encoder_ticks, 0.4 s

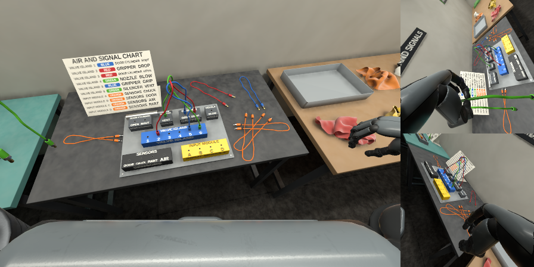R joints 55 141 -80 125 153 -44 -71, 331 -469 310, 0 -1 -100, 76 65 0, 24, tips 17 26 124, 25 67 125, 6 67 125, -14 68 121. L joints 78 143 -68 114 139 -65 -63, 382 529 513, 25 24 -94, -69 73 0, 0, tips 18 -37 108, 24 -53 109, 6 -45 63, -14 -43 57. Torso joints 773. Base. Head 0 57. Camera 120 0 714, 54 0 -84, 0 -100 0
2674,3651,1137,3474,3788,1553,1239,24,17,26,124,25,67,125,6,67,125,-14,68,121,2937,3672,1274,3342,3631,1311,1332,0,18,-37,108,24,-53,109,6,-45,63,-14,-43,57,773,0,0,2048,2048,2700

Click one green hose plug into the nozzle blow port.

2674,3650,1137,3473,3788,1553,1239,25,17,26,124,25,67,125,6,67,125,-15,69,121,2920,3652,1313,3378,3607,1342,1406,0,18,-44,105,24,-46,106,6,-45,63,-13,-42,56,773,0,0,2048,2048,2699
